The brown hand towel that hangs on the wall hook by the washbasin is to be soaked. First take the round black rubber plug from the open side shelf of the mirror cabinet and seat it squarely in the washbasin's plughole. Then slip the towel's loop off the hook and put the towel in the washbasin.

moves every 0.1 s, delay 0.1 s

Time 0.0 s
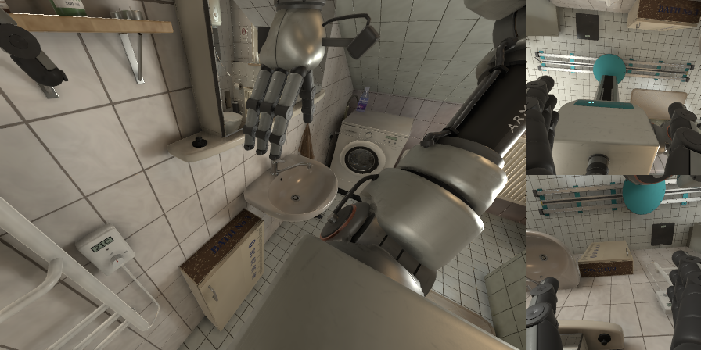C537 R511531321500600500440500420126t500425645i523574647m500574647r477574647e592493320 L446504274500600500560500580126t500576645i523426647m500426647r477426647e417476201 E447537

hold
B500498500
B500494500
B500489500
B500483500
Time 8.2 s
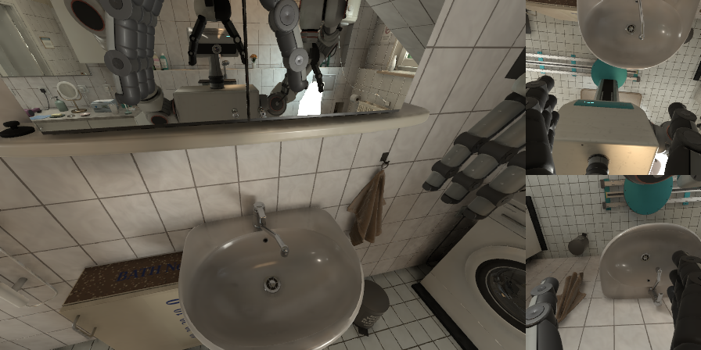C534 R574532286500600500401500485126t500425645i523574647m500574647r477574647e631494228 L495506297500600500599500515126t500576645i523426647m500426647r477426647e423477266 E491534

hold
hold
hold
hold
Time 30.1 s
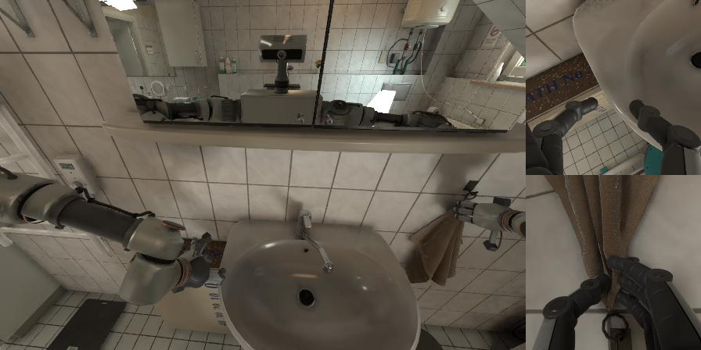C533 R673612366521553582403500525006t500487646i523502647m500511648r477504648e658564236 L464633328530577556581511442036t500528645i523398629m500474647r477397629e376544307 E504533

R498484490
R499483489
R499480491t500525485i500498499
R499478493r500492496
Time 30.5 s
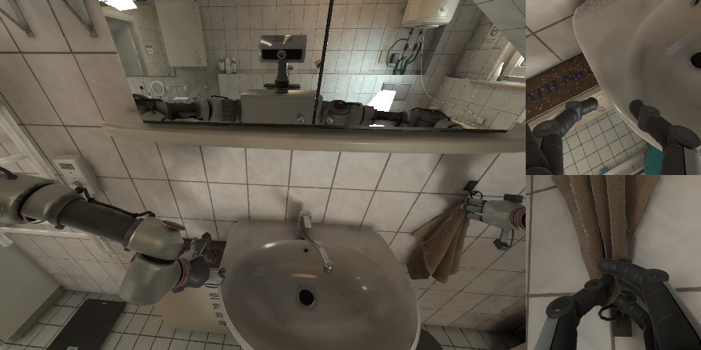C533 R673606362521553582403500525002t500492645i523492640m500512648r477499644e659561232 L464633328530577556581511442036t500528645i523398629m500474647r477397629e376544307 E504533

R499478493
R500475491
R499471486
R499472484m500478491
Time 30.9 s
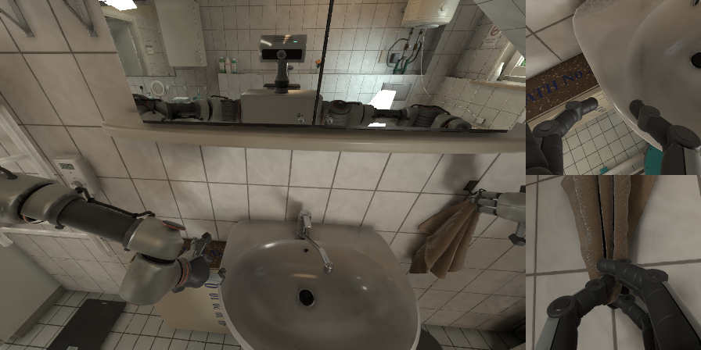C533 R673595358521553582403500525002t500493644i523492640m500513649r477497643e659558227 L464633328529577556581511442036t500528645i523398629m500474647r477397629e376544306 E504533

R499478486
R499486491
R499493497
hold
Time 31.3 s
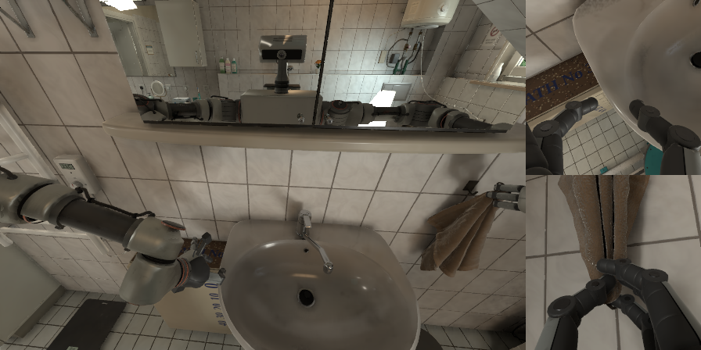C533 R672586352521553582403500525002t500494644i523492640m500514649r477496643e659555221 L464633328530577556581511442036t500528645i523398629m500474647r477397629e376544307 E504533

hold
Rt500521487
hold
Rm500476490
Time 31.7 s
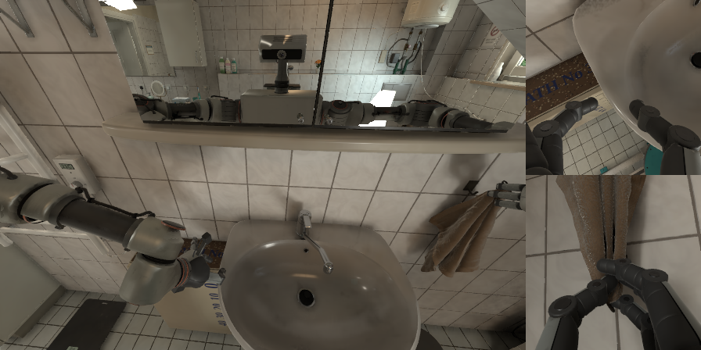C533 R672585352521553582403500525001t500496643i523492640m500514649r477495642e659555221 L464633328529577556581511442036t500528645i523398629m500474647r477397629e376544307 E504533

hold
Ri500499500
hold
hold
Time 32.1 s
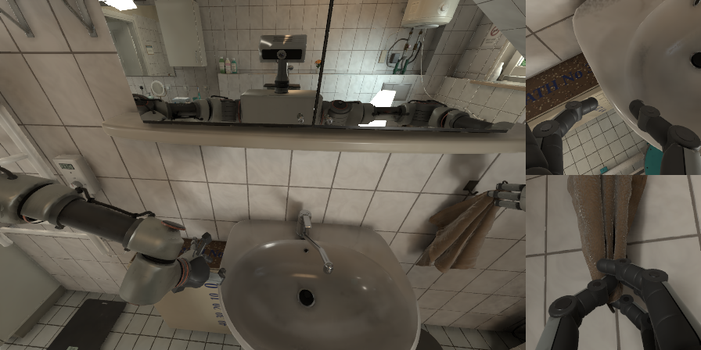C533 R672585352521553582403500525001t500496643i523492640m500515649r477494642e659555221 L464633328529577556581511442036t500528645i523398629m500474647r477397629e376544307 E504533

hold
hold
hold
hold
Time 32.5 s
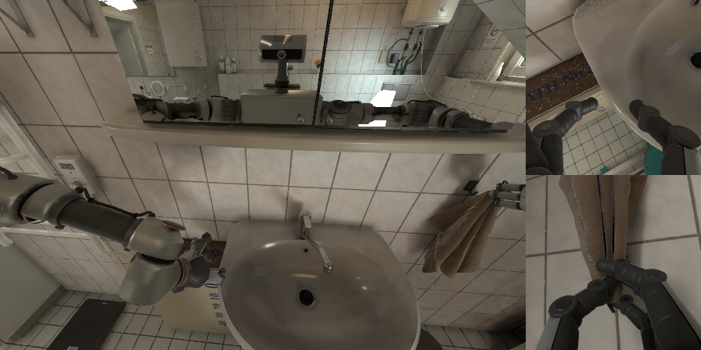C533 R672585352521553582403500525001t500496643i523491640m500515649r477494642e659555221 L464633328529577556581511442036t500528645i523398629m500474647r477397629e376544307 E504533

hold
hold
hold
hold
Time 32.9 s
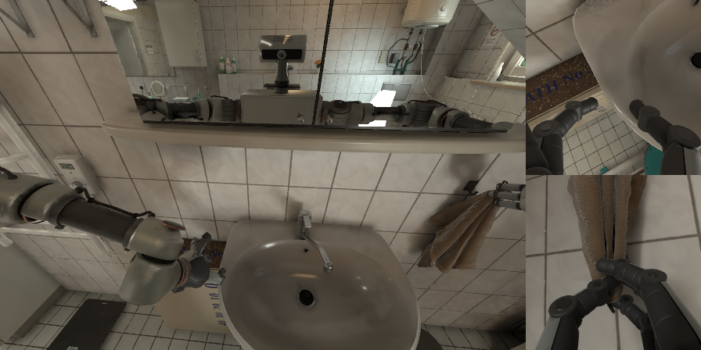C533 R672585352521553582403500525001t500496643i523491640m500515649r477494642e659555221 L464633328529577556581511442036t500528645i523398629m500474647r477397629e376544307 E504533

hold
hold
hold
hold
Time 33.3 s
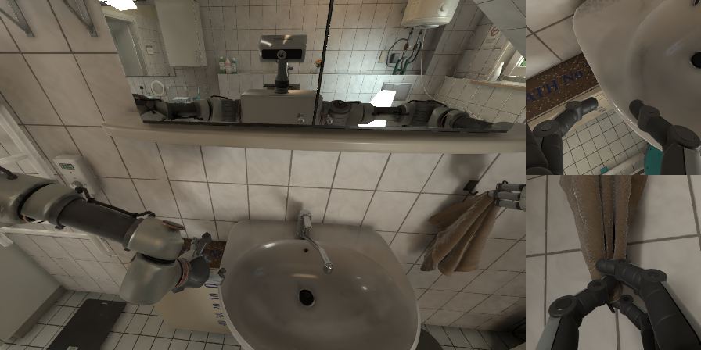C533 R672585352521553582403500525001t500496643i523491640m500515649r477494642e659555221 L464633328529577556581511442036t500528645i523398629m500474647r477397629e376544307 E504533

hold
Re500504500 Le500500501
hold
hold
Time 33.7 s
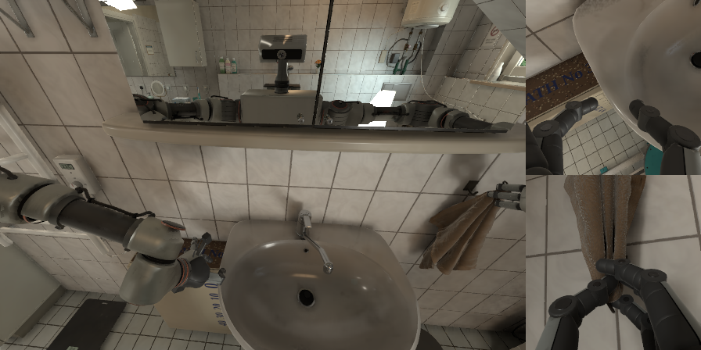C533 R672586352521553582403500525001t500496643i523491640m500515649r477494642e659556221 L464634328529577556581511442036t500528645i523398629m500474647r477397629e376544307 E504533

R496496489e500502490
R492488478e499501478
R488481466e497500467
R485478458
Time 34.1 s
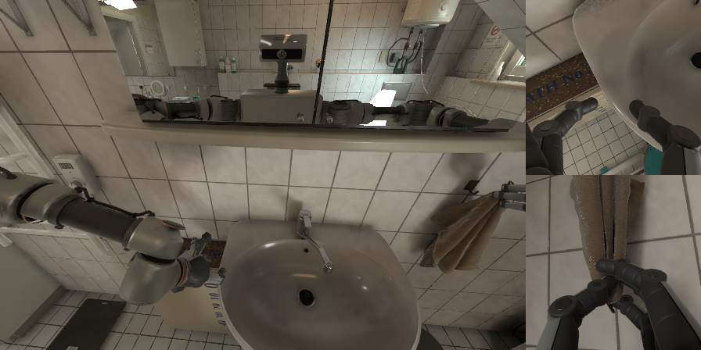C533 R670582347521553582403500525001t500496643i523491640m500515649r477494642e658556216 L464633328529577556581511442036t500528645i523398629m500474647r477397629e376544306 E504533

R482476456
R479475457
R475474460497497500500
R471474463494494500500
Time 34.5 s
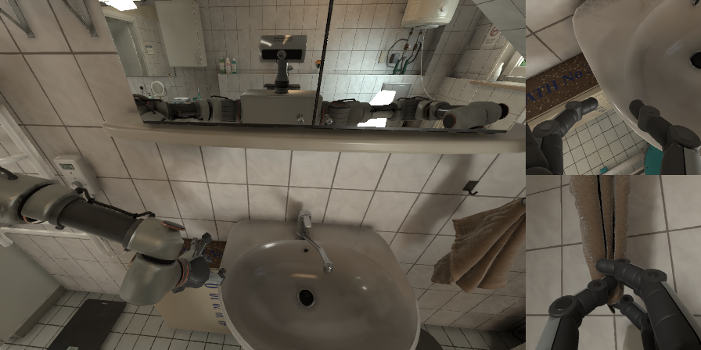C533 R663573329522552582403500525001t500496643i523491640m500515649r477494642e655556199 L464634328530577556581511442036t500528645i523398629m500474647r477397629e376544307 E504533

R468473467493492499500e494502483
R465473470493491499500
R462474472492491499500
R459476474491491499500
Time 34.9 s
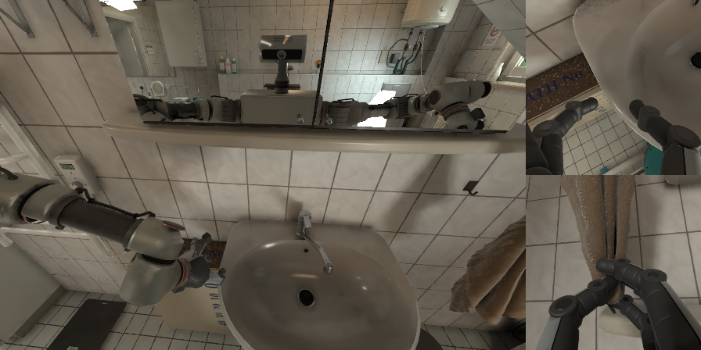C533 R649561313514559579401503515001t500497643i523491640m500515650r477494642e651556190 L464634328530577556581511442036t500528645i523398629m500474647r477397629e376544307 E504533

R455480479491490499500
R451484483492490500500e507496521
R449490489492490500500e510497532
R447494494491490499500
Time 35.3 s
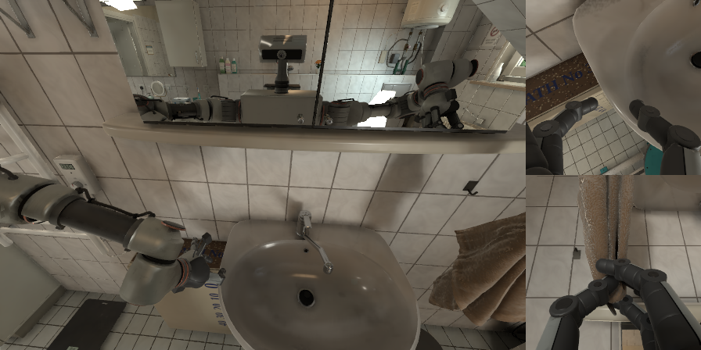C533 R629553303505569572400506501000t500497643i523491640m500515650r477494642e653554194 L464634328529577556581511442036t500528645i523398629m500474647r477397629e376544307 E504533

R446498498491490499500
R445502502492490499500
R444503503492491500500
R445503503492491500500e498497585
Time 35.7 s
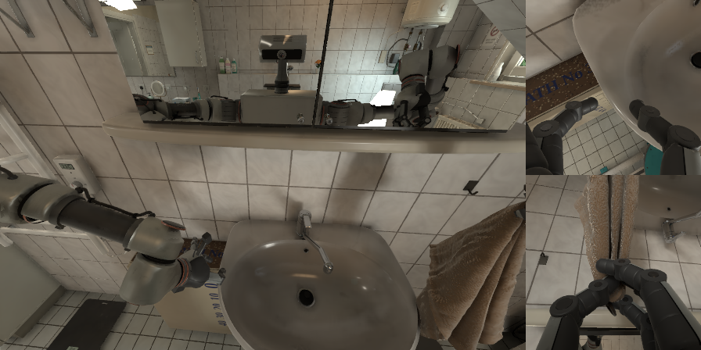C533 R605552301497577564401507486000t500498643i523491640m500515650r477493642e658553217 L464633328529577556581511442036t500528645i523398629m500474647r477397629e376544307 E504533

R445503503492491499500e490492585
R445503502492491499500e482490583
R445503502492491499500r500497499e476483573
R445503502492490499500e473474558
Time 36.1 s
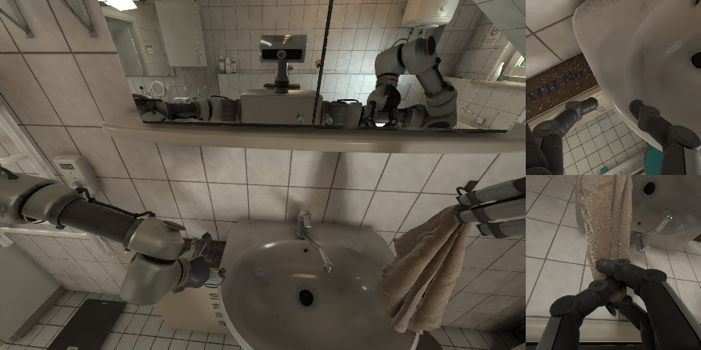C533 R581553302490584553404506473000t500498643i523491640m500515650r477493641e654550254 L464633328529577556581512442036t500528645i523398629m500474647r477397629e376544307 E504533

R445503501492490499500e471471549
R446503501492491500500t500519488e470471542
R448508502491491500500e468478540
R453516503492489500500
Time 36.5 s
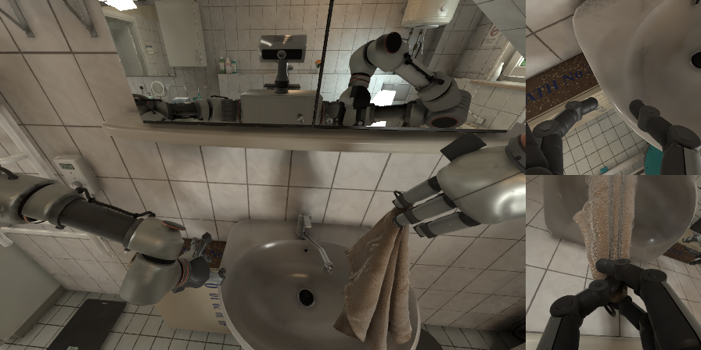C533 R557555302485590541409503459000t500498642i523491640m500515650r477493642e641537277 L464633328529577556581511442036t500528645i523398629m500474647r477397629e376544307 E504533

R468532502495488500500m500474489
R486546501498488501500
R502551500500488502500
R511552499501489502500
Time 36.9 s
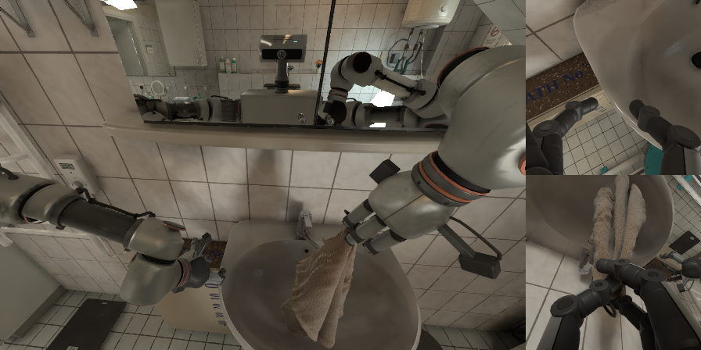C533 R542569303481593530417501445000t500499642i523491640m500516650r477493642e633541289 L464634328530577556581511442036t500528645i523398629m500474647r477397629e377544306 E504533

R514553499501490502500i500499500
R513553500501490501500
R512552500501490501500r500497498
R512552500501490501500
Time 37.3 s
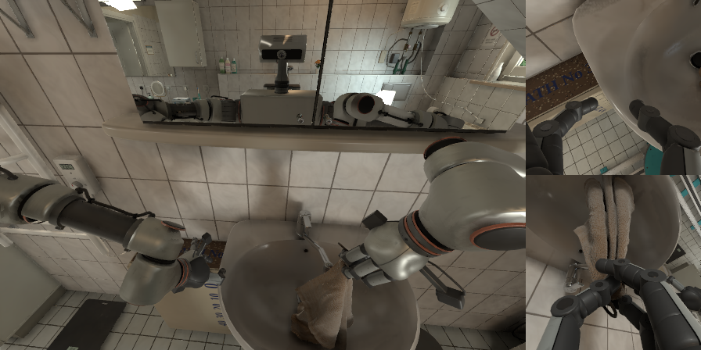C533 R547593303473592528427500432000t500499642i523491640m500516650r477493642e642558279 L464634328530577556581511442036t500528645i523398629m500474647r477397629e376544307 E504533

R511552501501490501500
R509552502501491501500
R506549505502494501500
R502545507503497502500
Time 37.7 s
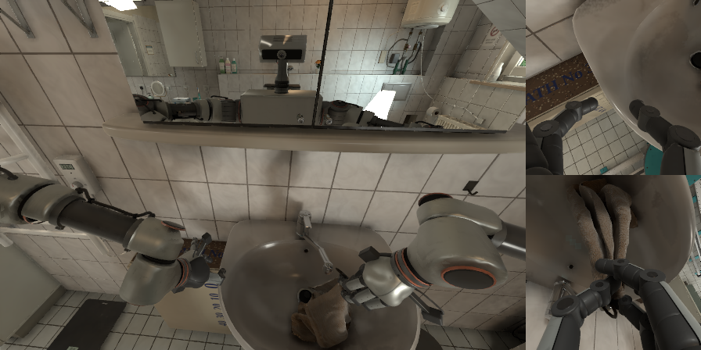C533 R551616303468591525438499422000t500499642i523490640m500516650r477493642e649570266 L464634328530577556581511442036t500528645i523398629m500474647r477397629e376544307 E504533

R499543509503499503500
R498542510502500503500
R497542511502500503500
R496542511502501503500e495516502
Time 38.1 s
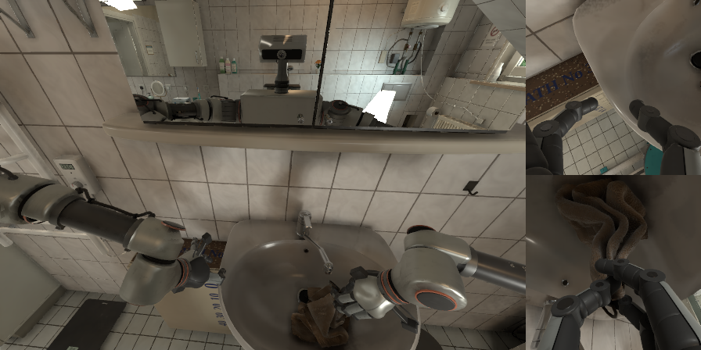C533 R551636307463589527440499420000t500499642i523490640m500516650r477493642e650578261 L464634328530577556581511442036t500528645i523398629m500474647r477397629e376544307 E504533

R495542511503501503500e494516503
R495540512503500502500e493517504
R497532509502500502500
R498522506
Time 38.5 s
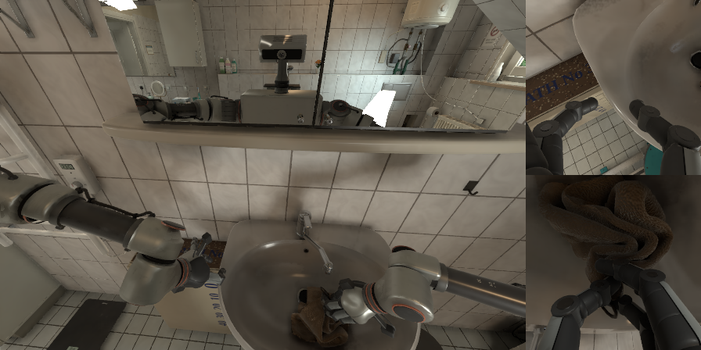C533 R549655312460587530440500420000t500500642i523490640m500516650r477493642e647586262 L464634328529577556581511442036t500528645i523398629m500474647r477397629e376544307 E504533

R499512503
hold
hold
hold
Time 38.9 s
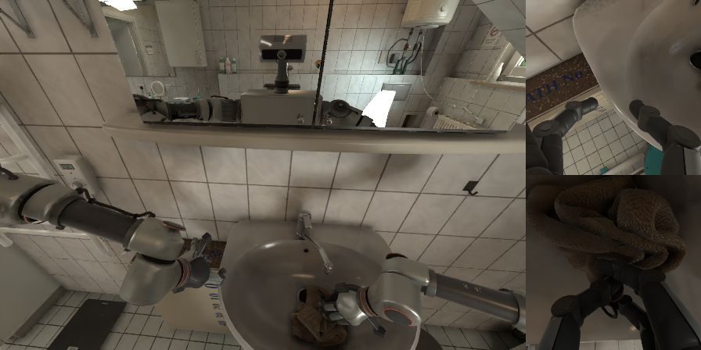C533 R549661313459586530440500420000t500500642i523490640m500516650r477493642e646589263 L464634328529577556581511442036t500528645i523398629m500474647r477397629e376544307 E504533

hold
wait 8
R500500501t500516490i500502501m500475489r500498499
Rt500500497i500515505m500489494r500512503
R500499500t500476503i500530507m500510497r500527505
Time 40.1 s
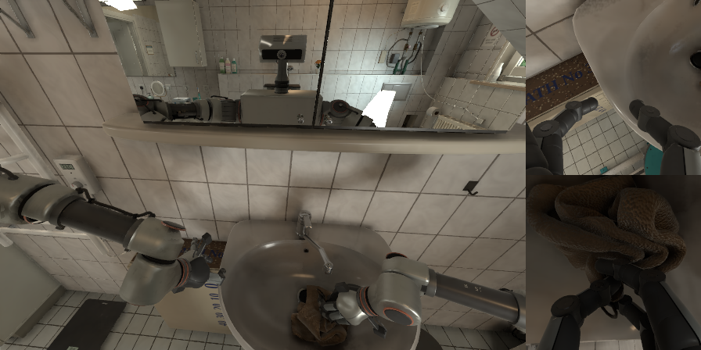C533 R549661314459586531440500420000t500499642i523491641m500516650r477493642e646589263 L464634328530577556581511442036t500528645i523398629m500474647r477397629e376544307 E504533

Rt500467504i500542506m500515497r500540505
R500499500t500460503m500523497r500537503
Rt500472501i500528500m500523498r500529500
R499499500t500485499i500524497m500518497r500514499
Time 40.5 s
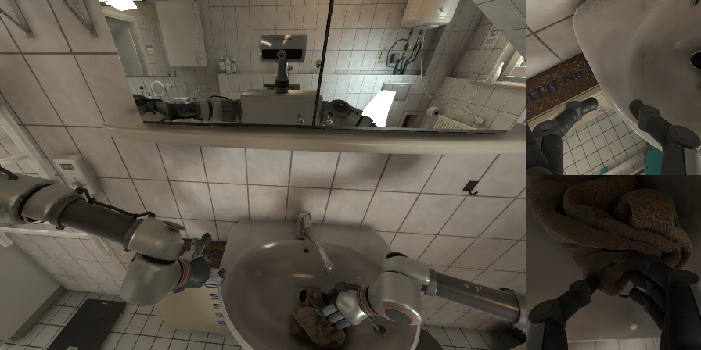C533 R549660313459586531440500420044t500470645i523528647m500532647r477530647e646589263 L464634328529577556581511442036t500528645i523398629m500474647r477397629e376544307 E504533

R500498499t500495500i500519497m500513498r500505500
R504492497i500514498
R507486495m500503500r500499500
R509483494i500503500m500495501
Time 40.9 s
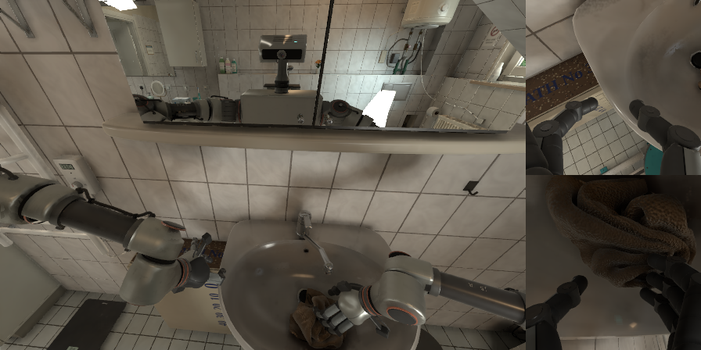C533 R550658312459586530440500420068t500460645i523547645m500547645r477539647e647588262 L464634328530577556581511442036t500528645i523398629m500474647r477397629e376544307 E504533

R511482493i500493502m500492502r500499500
R514478493500500501500i500490502m500492502
R517472492i500490502m500495501
R521465491
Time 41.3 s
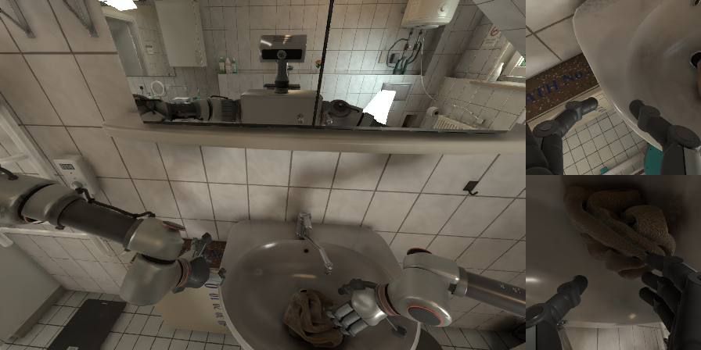C533 R555648309458586531440500420062t500460645i523543646m500540647r477538647e651582256 L464634328530577556581511442036t500528645i523398629m500474647r477397629e376544307 E504533

R525459490
R527457490
R526458490500500500500
R525459490
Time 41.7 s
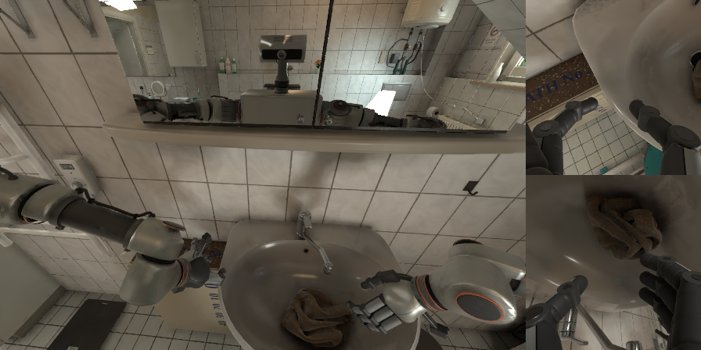C533 R566630305459586531440500420060t500460645i523539647m500539647r477538647e657569242 L464634328530577556581511442036t500528645i523398629m500474647r477397629e376544307 E504533

R524462491
R519471493
R512481496
R506490499
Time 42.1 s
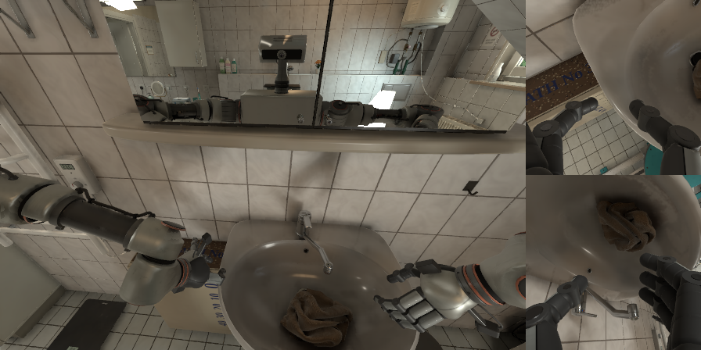C533 R576615301459586531440500420060t500460645i523538647m500539647r477538647e659559226 L464634328530577556581511442036t500528645i523398629m500474647r477397629e376544307 E504533

hold
hold
hold
hold
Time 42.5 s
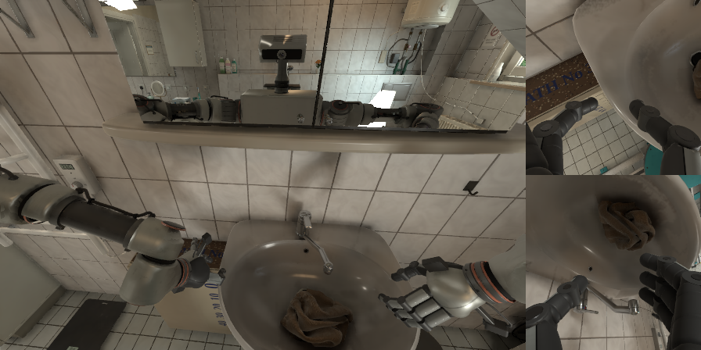C533 R576614301458586531440500420060t500460645i523538647m500539647r477538647e659558224 L464634328530577556581511442036t500528645i523398629m500474647r477397629e376544307 E504533

hold
hold
hold
hold
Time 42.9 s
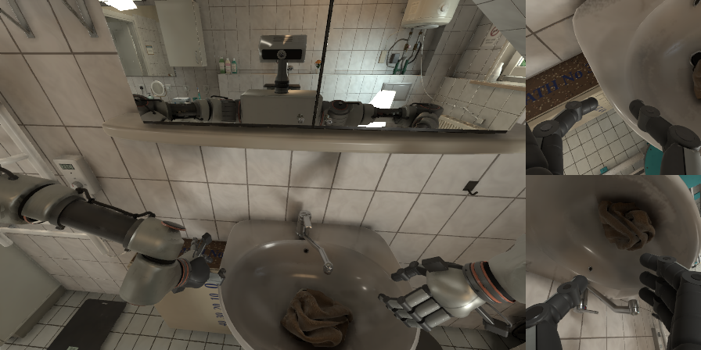C533 R576614301458586531440500420060t500460645i523538647m500539647r477538647e659558224 L464634328529577556581511442036t500528645i523398629m500474647r477397629e376544307 E504533

hold
hold
hold
hold
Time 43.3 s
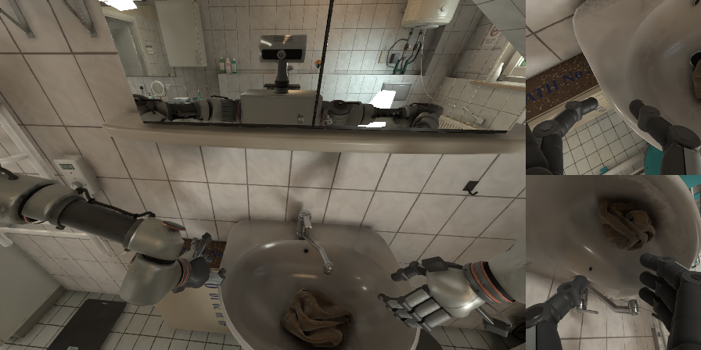C533 R576614301458586531440500420060t500460645i523538647m500539647r477538647e659558224 L464634328529577556581511442036t500528645i523398629m500474647r477397629e376544307 E504533

done
